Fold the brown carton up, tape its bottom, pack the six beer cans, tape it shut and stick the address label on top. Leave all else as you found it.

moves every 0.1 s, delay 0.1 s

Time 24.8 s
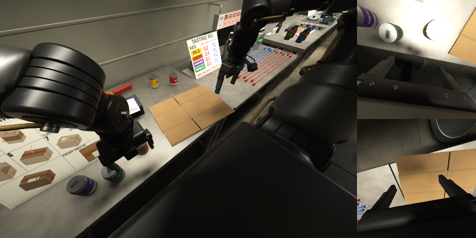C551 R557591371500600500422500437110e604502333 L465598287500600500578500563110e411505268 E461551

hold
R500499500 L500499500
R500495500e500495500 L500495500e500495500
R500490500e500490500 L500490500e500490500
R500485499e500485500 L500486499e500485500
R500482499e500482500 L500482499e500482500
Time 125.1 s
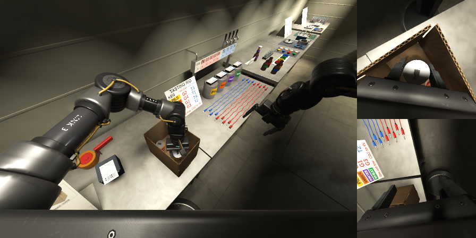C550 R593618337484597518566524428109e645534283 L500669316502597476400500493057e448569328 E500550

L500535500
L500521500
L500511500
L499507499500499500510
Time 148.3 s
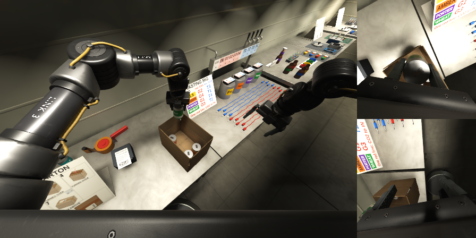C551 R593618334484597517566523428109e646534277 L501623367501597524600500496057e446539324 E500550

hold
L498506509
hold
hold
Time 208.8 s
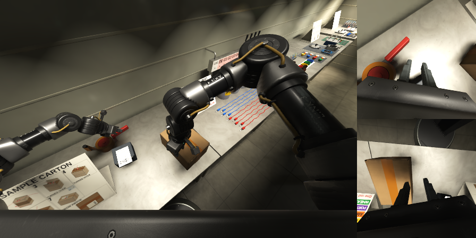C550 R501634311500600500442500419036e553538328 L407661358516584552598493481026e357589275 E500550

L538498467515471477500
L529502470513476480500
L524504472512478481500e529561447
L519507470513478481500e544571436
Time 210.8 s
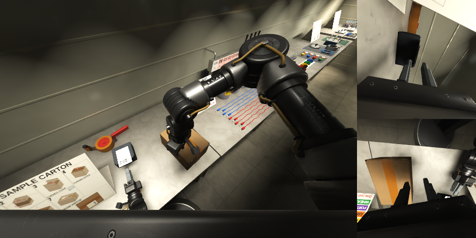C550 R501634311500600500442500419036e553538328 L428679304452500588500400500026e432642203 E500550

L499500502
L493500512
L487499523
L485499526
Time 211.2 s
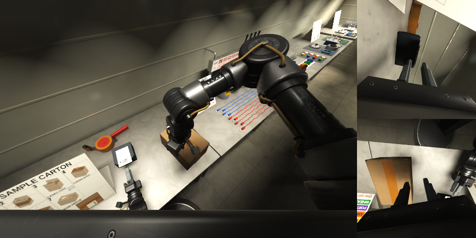C550 R501634311500600500442500419036e553538328 L427679306452500588500400500026e431643204 E500550

L487500523
L492500515
L495500508500500500474
hold
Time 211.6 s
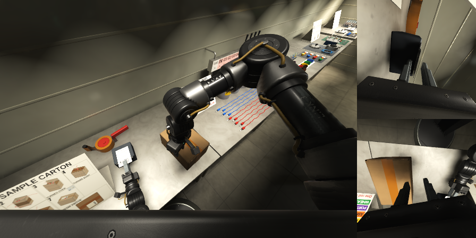C550 R501634311500600500442500419036e553538328 L421679315452500588500400500026e428644211 E500550

L500500501
hold
hold
hold
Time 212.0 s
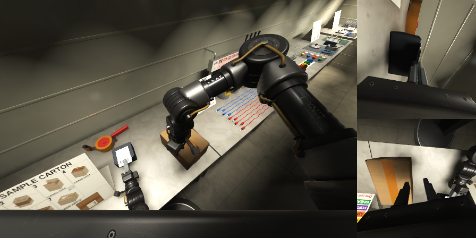C550 R501634311500600500442500419036e553538328 L421679316452500588500400500000e428644211 E500550

L501500500
L502494497
L504486494
L505482491
L505481491
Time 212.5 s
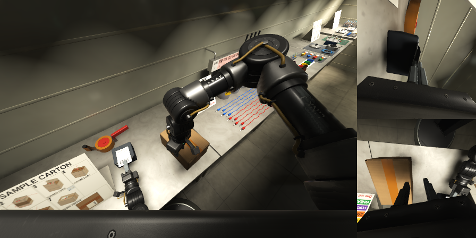C550 R501634311500600500442500419036e553538328 L422675314452500588500400500000e427643208 E500550

L506476492e491496490
L507469494500501500500
L512464498497502500500
L519463502493506501500
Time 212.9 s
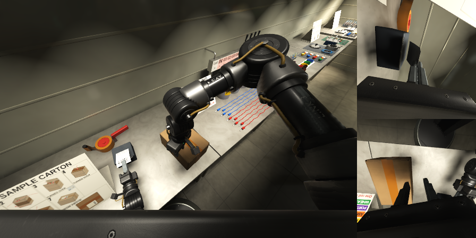C550 R501634311500600500442500419036e553538328 L425664311453501588500400501000e424642203 E500550

L526470506485515502500
L529480510478525504500
L530486511477532504500e445490513
L531489512479535503500e435487528
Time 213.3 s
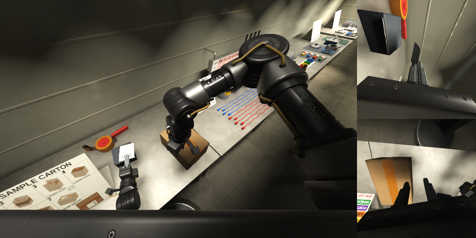C550 R501634311499600500442500419036e553538328 L434653314471519594505402521000e414639202 E500550

L533490512483538502500e420478546
L534491511488539501500e405462567
L534491510492540499500e401441586
L532492509494540497500e416428590
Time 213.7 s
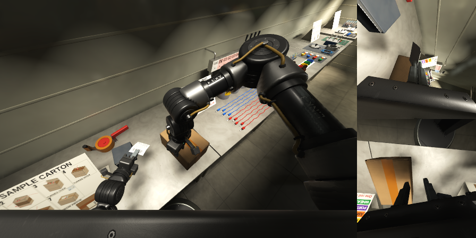C550 R501634311500600500442500419036e553538328 L451647319527543586527411535000e373624230 E500550

L530493508496540494500
L530493506497540492500
L530491504499539489500
L530489504500539487500
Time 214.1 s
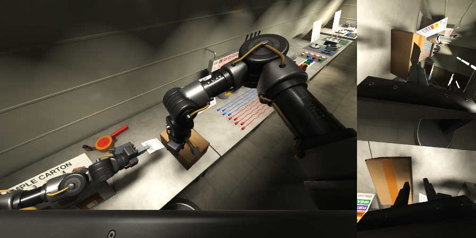C550 R502634311500600500442500419036e554538328 L463644322568541561536409522000e359606251 E500550

L529489504500539485500
L528488504500538484500
L526489503499538484500
L524489501498537485500
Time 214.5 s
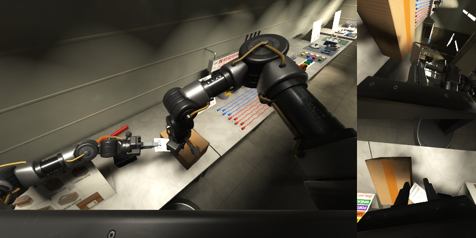C550 R502634311500600500442500419036e553538328 L477639323598521507521402501000e369606276 E500550

L522490499497538487500
L519492498497537490500
L512494500497529493500
L506498501498519497500
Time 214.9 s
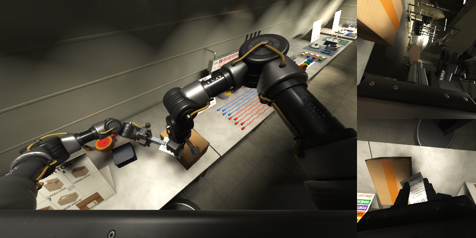C550 R502634311500600500442500419036e553538328 L485636322592504460504400498000e386602299 E500550

L502500500499512498500
L500499499500507499500
L500500499500503500500
hold
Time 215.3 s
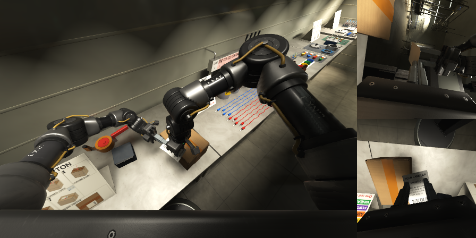C550 R501634311500600500442500419036e553538328 L486636322582500442499400500000e399595312 E500550

hold
hold
hold
hold
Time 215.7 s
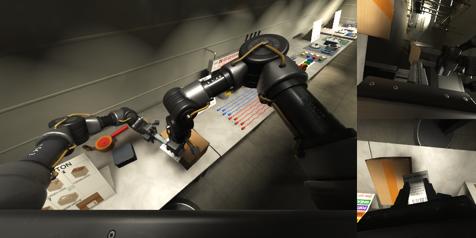C550 R501634311500600500442500419036e553538328 L486636322581500442500400500000e399594313 E500550

L500499498
L500498498
hold
hold
hold
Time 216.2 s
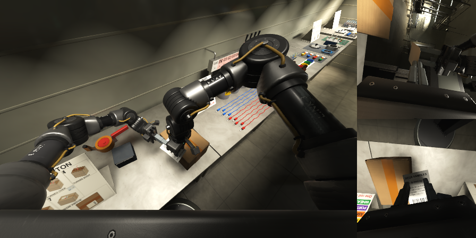C550 R501634311500600500442500419036e553538328 L486635321581500442500400500000e399595312 E500550

B503500499
B512500491
B526500480
B541499469
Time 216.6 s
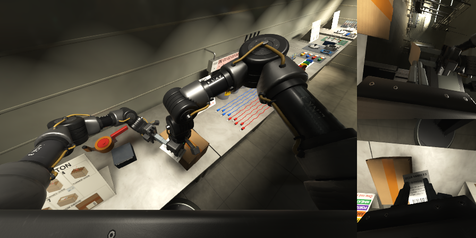C550 R502634312500600501442500419036e555538331 L486635322581500442500400499000e400595317 E500550

B551498462
B556498458
R502501502 L502501502 B555498460
B549498464
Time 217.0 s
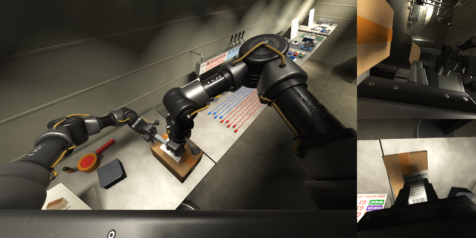C550 R502634310500600500442500419036e555538329 L486636321581500442500400500000e400594315 E500550

B540499470
B526499481
B510500492
hold
